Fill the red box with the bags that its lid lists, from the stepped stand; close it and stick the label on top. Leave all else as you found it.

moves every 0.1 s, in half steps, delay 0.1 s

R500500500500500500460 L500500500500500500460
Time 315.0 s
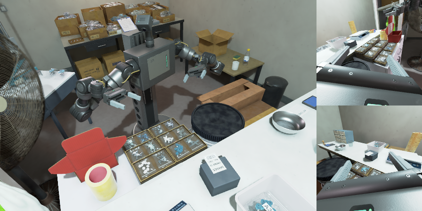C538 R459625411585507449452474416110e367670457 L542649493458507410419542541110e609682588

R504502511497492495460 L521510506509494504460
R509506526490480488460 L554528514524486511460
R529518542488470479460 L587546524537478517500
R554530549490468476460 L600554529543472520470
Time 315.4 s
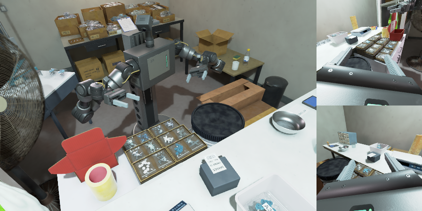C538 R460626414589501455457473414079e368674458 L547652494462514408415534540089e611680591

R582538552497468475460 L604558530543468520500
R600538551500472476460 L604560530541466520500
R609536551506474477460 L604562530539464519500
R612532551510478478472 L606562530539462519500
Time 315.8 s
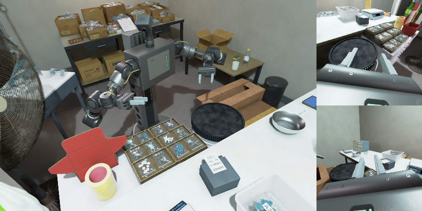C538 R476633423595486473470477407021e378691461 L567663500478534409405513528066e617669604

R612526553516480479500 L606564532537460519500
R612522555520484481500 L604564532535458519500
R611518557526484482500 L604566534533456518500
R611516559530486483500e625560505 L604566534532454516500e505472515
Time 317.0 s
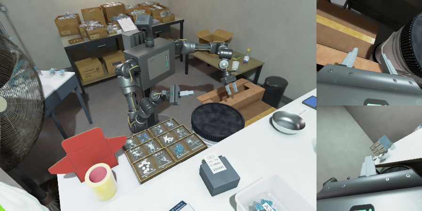C538 R539646451594477474488551415000e446720472 L625701519530579447421489439066e620652615

R573550489544508516500 L597572536516446501500e500498465
R538530493 L595572536514444499500e501510464
L591570533513446496500
R498502500 L586568532511450494500
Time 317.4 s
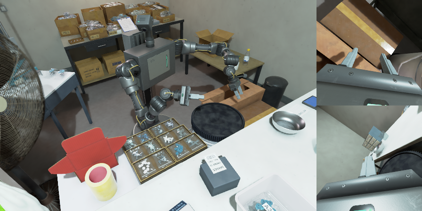C538 R551654450594493466480569430000e461720478 L643715526544584468448495415066e621651609

L563552524507462495500
L532530514
L507506503500494498500
hold
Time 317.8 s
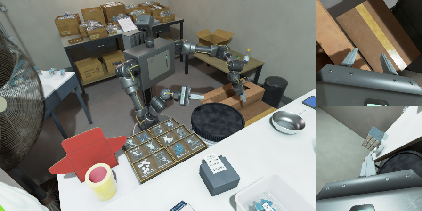C538 R551654450594493466480568430000e461720478 L654724531551584482467500406066e620655603

hold
hold
hold
L498500498
hold
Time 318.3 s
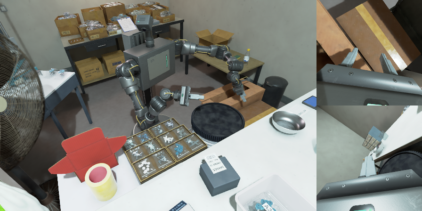C538 R551654450594493466480568430000e461720478 L654724531552584482467500406066e620655603

hold
hold
hold
R498492500e500494498 L500494500e500492500
R498482500e500482498 L500484500e500482500
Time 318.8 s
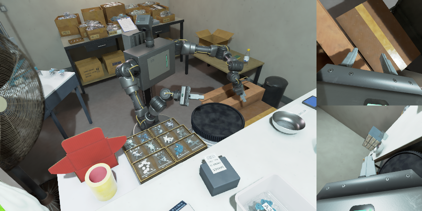C538 R551654450594493466480568430000e461720478 L653724530551584482467500406066e620655603

R500468500e500468500 L500468498e500468500
R500458500e500458500 L498456500e500458500
R500448500e501448492 L498446500e500450500
R498440500e501442484 L500440500e500446500
